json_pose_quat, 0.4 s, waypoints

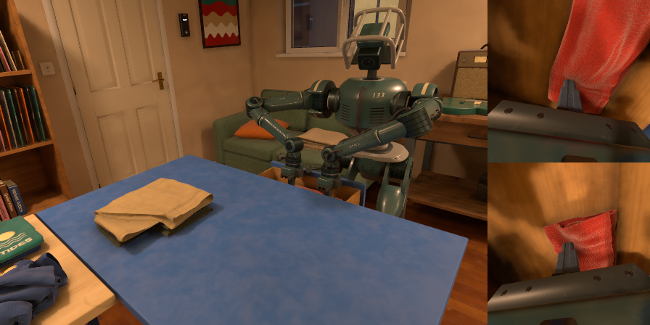R 376 -192 677, 12 -1 -99, -99 5 -12, 0. L 393 -18 677, 12 0 -99, -99 5 -12, 0. Base. Camera 1421 423 1311, -71 -59 -37, -62 78 -6
{"right": {"position": [0.376, -0.192, 0.677], "rotation": [0.039, -0.688, 0.723, -0.045], "gripper": 0.000}, "left": {"position": [0.393, -0.018, 0.677], "rotation": [0.044, -0.687, 0.724, -0.042], "gripper": 0.000}, "base": [0.000, 0.000, 0.000]}

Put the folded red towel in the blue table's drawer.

{"right": {"position": [0.375, -0.193, 0.668], "rotation": [0.043, -0.688, 0.723, -0.047]}, "left": {"position": [0.393, -0.017, 0.667], "rotation": [0.045, -0.687, 0.724, -0.044]}}
